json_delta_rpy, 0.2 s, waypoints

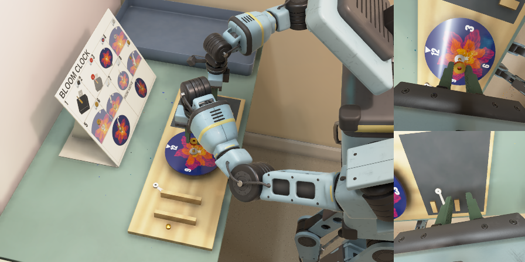R 483 -291 885, 0 0 -100, 15 -99 0, 29. L 501 -63 903, 0 0 -100, -100 -4 0, 24. Base. Camera 301 901 2031, 13 -66 -74, -97 -23 3

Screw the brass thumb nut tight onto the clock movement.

{"right": {"position": {"x": -0.1, "y": 0.0, "z": -0.1}}, "left": {"position": {"x": 0.1, "y": -0.5, "z": -6.8}, "rotation": {"roll": 0.0, "pitch": 0.2, "yaw": 1.2}, "grip": 0.00}, "base": {"forward": 0.0, "left": -0.2, "turn_left": 0.0}}
